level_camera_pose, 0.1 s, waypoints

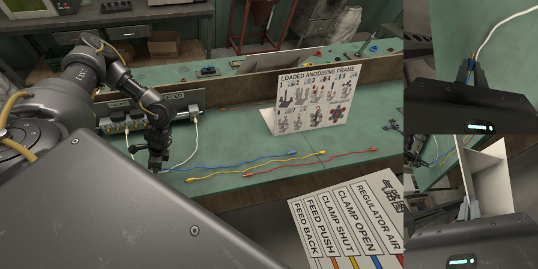R 467 418 -40, -49 79 38, 86 50 7, 3. L -190 667 296, -22 96 -16, -2 16 99, 15. Base. Head 33 55. Camera 738, 0 82 57, 100 0 0
R617605240451579538586550507003 L452667324478596484498516599015 B500500500 E500500

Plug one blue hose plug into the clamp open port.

R617604240450578538586550508000 L430666323476596485510518598000 E499500
